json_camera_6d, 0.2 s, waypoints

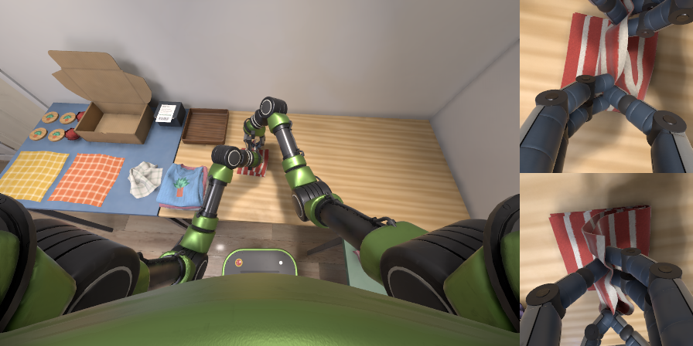R -21 -125 889, 0 49 87, 99 11 -7, 0, tips 0 -6 145, 12 4 146, -12 3 147. L -35 -54 851, 0 -2 100, 100 3 0, 0, tips 0 6 145, 12 -1 146, -12 -2 146. Base. Head 0 63. Camera 829, 0 -45 -89
{"right": {"position": [-0.021, -0.125, 0.889], "rotation": [0.131, -0.865, 0.484, 0.991, 0.112, -0.066], "gripper": 0.000, "thumb": [0.000, -0.006, 0.145], "index": [0.012, 0.004, 0.146], "middle": [-0.012, 0.003, 0.147]}, "left": {"position": [-0.035, -0.054, 0.851], "rotation": [0.030, -0.999, -0.019, 1.000, 0.030, -0.002], "gripper": 0.000, "thumb": [0.000, 0.006, 0.145], "index": [0.012, -0.001, 0.146], "middle": [-0.012, -0.002, 0.146]}, "base": [0.000, 0.000, 0.000], "head": [0.001, 1.099]}

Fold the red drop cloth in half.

{"right": {"position": [-0.046, -0.118, 0.908], "rotation": [0.131, -0.866, 0.483, 0.991, 0.114, -0.063], "gripper": 0.000, "thumb": [0.000, 0.021, 0.127], "index": [0.012, -0.017, 0.134], "middle": [-0.012, -0.021, 0.133]}, "left": {"position": [-0.059, -0.048, 0.870], "rotation": [0.031, -0.999, -0.019, 1.000, 0.031, 0.001], "gripper": 0.000, "thumb": [0.000, -0.023, 0.126], "index": [0.012, 0.022, 0.132], "middle": [-0.012, 0.020, 0.133]}, "base": [0.000, 0.000, 0.000], "head": [0.001, 1.099]}
